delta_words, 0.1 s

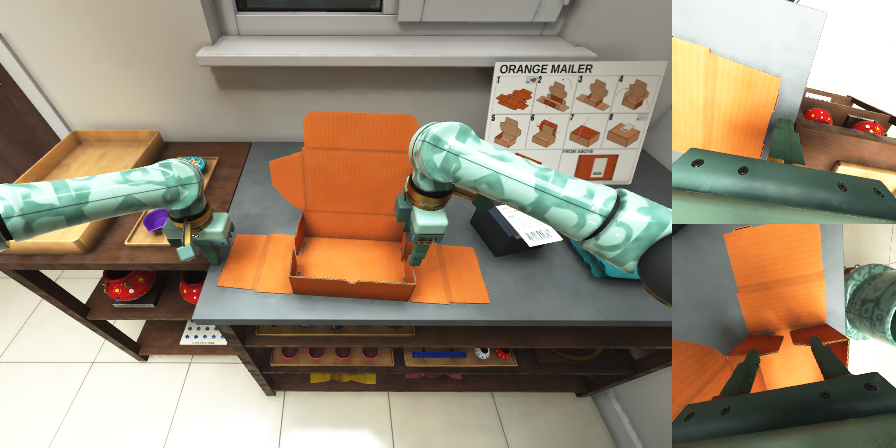R 146 443 351, 0 100 3, 0 3 -100, 69. L -257 517 366, 0 100 0, -100 0 1, 0. Base. Head 2 48. Camera 1291, 0 74 67, 100 0 0

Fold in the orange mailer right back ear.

R right 2 down 12 away 1 tipnear 1 open 1 L right 1 down 4 away 1 tipaway 0 B500500500
